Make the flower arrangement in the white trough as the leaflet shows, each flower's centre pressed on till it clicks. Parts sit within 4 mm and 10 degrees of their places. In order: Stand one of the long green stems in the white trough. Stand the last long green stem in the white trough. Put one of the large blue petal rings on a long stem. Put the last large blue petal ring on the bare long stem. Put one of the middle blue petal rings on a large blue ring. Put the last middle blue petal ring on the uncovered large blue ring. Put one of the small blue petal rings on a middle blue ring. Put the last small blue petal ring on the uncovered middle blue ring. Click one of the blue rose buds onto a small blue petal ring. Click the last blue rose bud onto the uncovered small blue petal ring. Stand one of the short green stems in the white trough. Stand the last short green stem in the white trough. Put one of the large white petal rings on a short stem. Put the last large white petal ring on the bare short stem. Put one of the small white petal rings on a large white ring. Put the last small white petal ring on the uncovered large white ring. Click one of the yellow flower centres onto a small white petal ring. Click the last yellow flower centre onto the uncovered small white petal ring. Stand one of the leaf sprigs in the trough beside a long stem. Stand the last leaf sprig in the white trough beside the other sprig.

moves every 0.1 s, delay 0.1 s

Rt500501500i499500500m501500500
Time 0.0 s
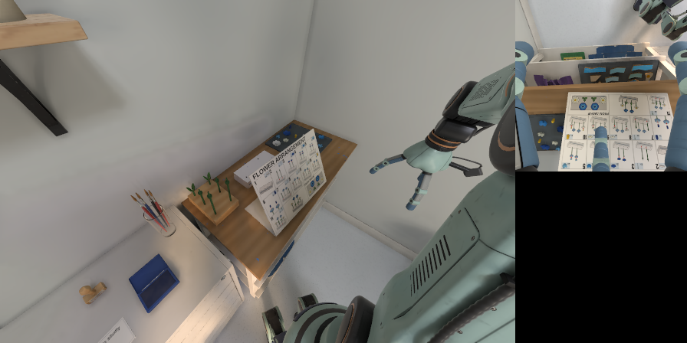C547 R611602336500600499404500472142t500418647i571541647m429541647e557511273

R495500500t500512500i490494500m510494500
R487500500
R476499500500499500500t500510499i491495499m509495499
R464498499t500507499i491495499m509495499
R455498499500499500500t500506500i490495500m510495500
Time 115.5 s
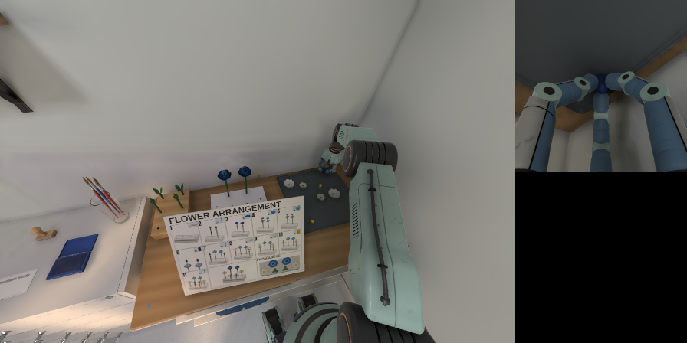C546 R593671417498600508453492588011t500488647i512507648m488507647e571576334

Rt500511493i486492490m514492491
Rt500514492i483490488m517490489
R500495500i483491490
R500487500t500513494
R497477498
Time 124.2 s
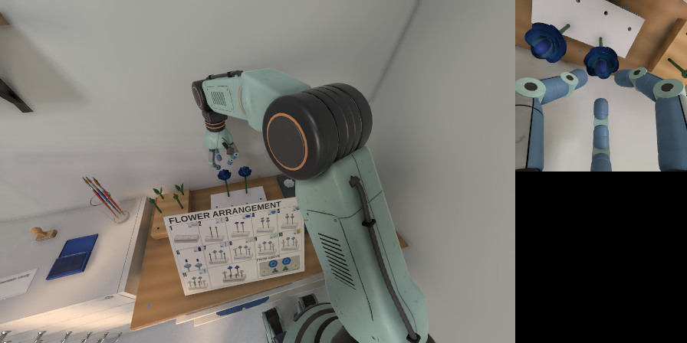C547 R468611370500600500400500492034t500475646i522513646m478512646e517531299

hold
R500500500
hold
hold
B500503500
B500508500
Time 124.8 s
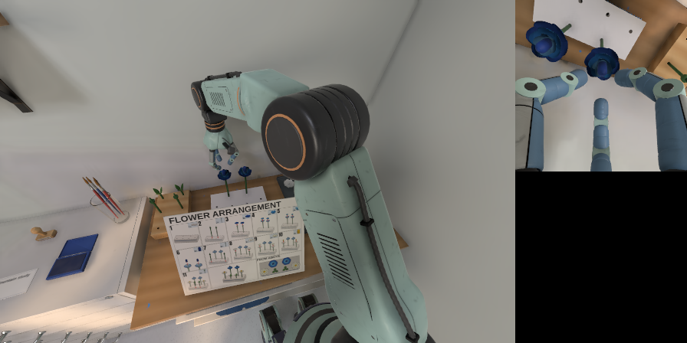C547 R468611369500600500401500490034t500475646i522513646m478512646e517531299

B501514500
B501519500
B501524500
B501528500
B501531500
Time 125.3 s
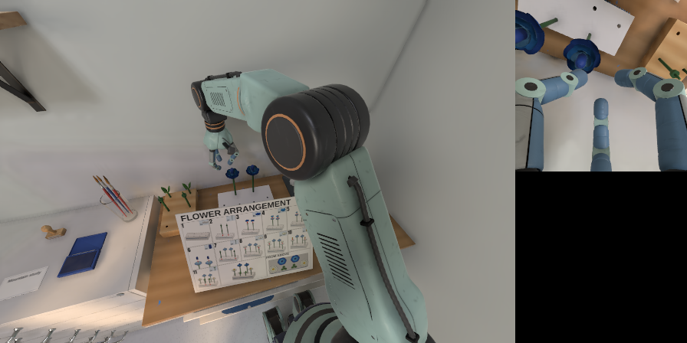C547 R468611370500600500401500490034t500475646i522513646m478512646e517531299

B501533500
B501536500
B501536500
B502535500
B502533500
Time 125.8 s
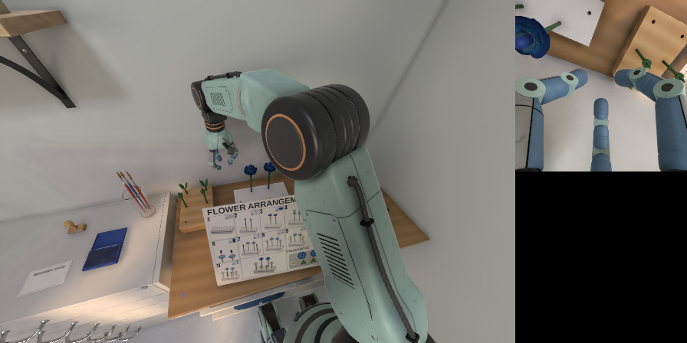C546 R468611370500600500400500490034t500475646i522513646m478512646e517531300

B501531500
B501529500
B501524500
B501520500
B500515500
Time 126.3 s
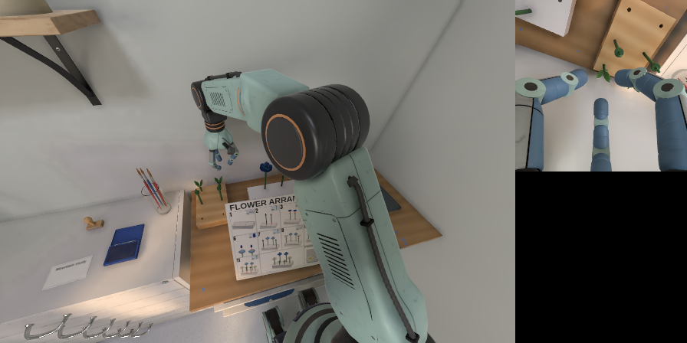C546 R468611370500600500400500490034t500475646i522513646m478512646e517531299

B500509500
hold
hold
hold
hold
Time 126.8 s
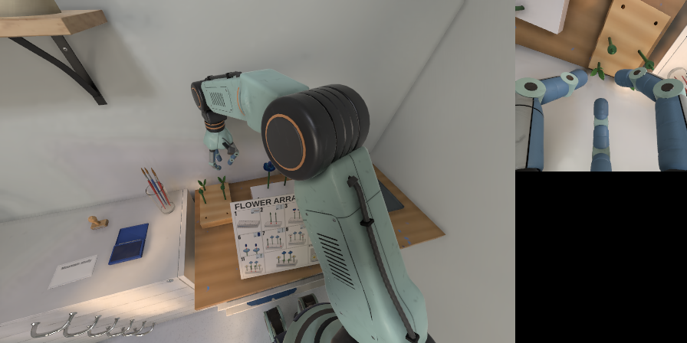C547 R468611370500600500400500490034t500475646i522513646m478512646e517531299

hold
hold
hold
R498506499
R496514498
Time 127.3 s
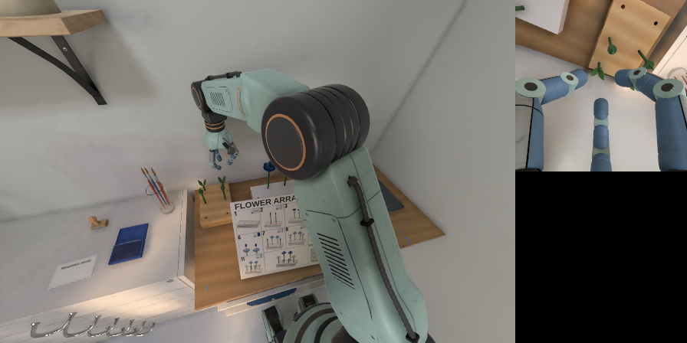C546 R467612369500600500400500490034t500475646i522513646m478512646e517531299

R493524497
R491532496
R490536495
R491533495
R493524497
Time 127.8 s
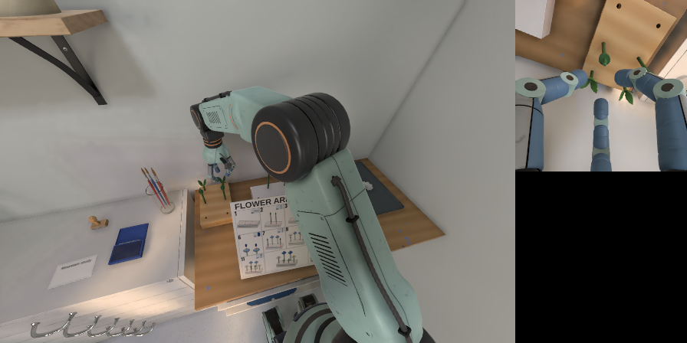C547 R463629367500600500401500490034t500475646i522513646m478512646e513535302

R496515498
R498508499
hold
hold
hold
R501505499
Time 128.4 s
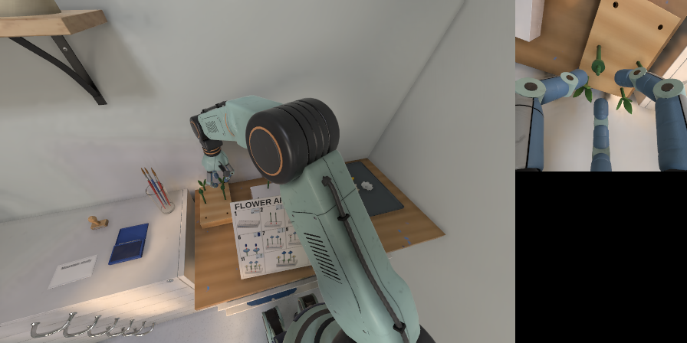C547 R462633367500600500401500490034t500475646i522513646m478512646e511537303

R503512499
R504519499
R503523499
R502519499
R501513500
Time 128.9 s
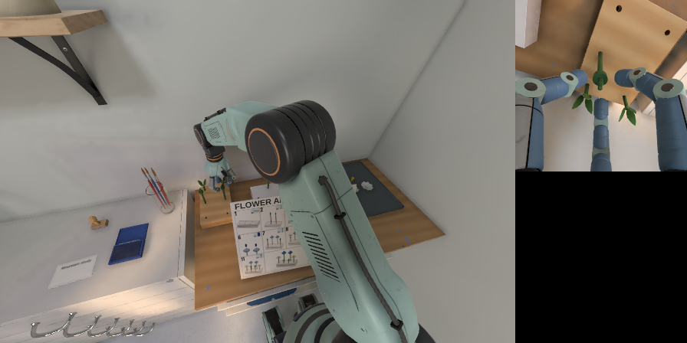C547 R463642366500600500401500490034t500475646i522513646m478512646e511539305

R500507500
hold
hold
hold
Rt500504500i496498500m504498500
hold
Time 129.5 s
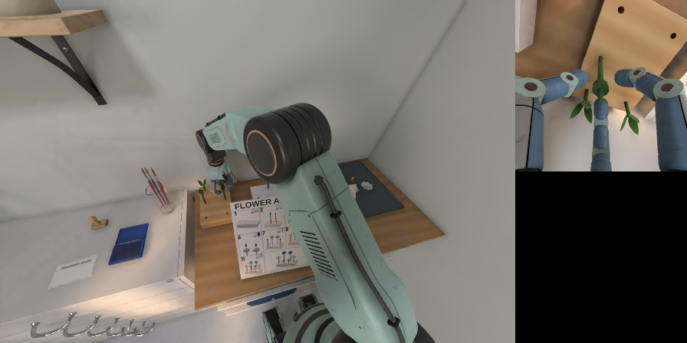C547 R463644366500600500401500490032t500476646i521512646m479512646e510540305

Ri496498500
Rt500504500i496497500m504498500
Ri496497500m504498500
Rt500504500i496497500m504498500
Rt500504500i496498500m504498500
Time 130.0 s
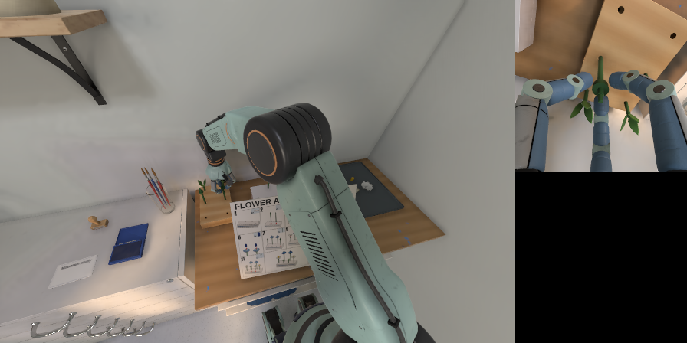C547 R463644366500600500401500490019t500482646i515508646m485509646e510540305

Ri496498500m504498500
Rt500499500i498499500m502499500
Rt500502499i495497498m504497498
Rt500507497i491495495m508495495
Rt500510496i488493493m512493493
R500496500
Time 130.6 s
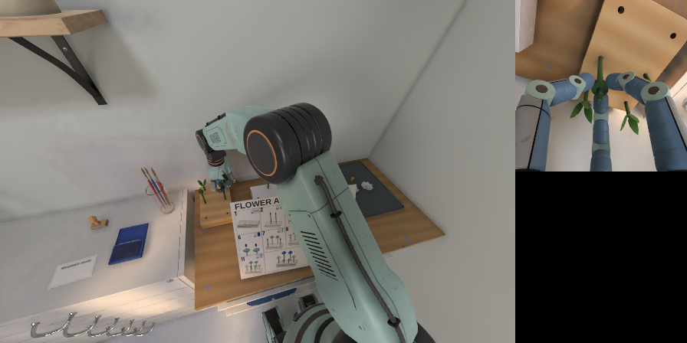C547 R463644366500600500401500490014t500484646i512507646m487507646e510540305

R500488500
R500477500
R501465500
R507462499
R518469499499502500500
